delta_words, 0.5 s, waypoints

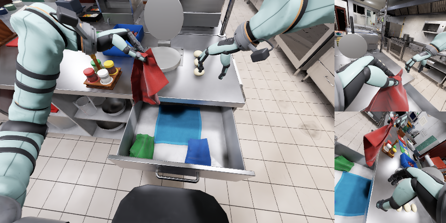R 137 270 343, 0 100 1, -82 0 57, 55, tips 13 6 104, 18 73 106, 4 73 105. L -66 197 322, 79 55 -26, -35 6 -94, 0, tips 13 -31 106, 14 -43 105, 6 -38 53. Base. Head 6 46. Camera 1327, -1 82 57, 100 2 0

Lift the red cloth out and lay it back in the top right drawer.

R right 0 open 1t500500500i500500500m500500500 L left 5 up 1 near 4 tipnear 5 ccw 11 tipright 10t501485495i502512495m500500500 B500500500 E501500
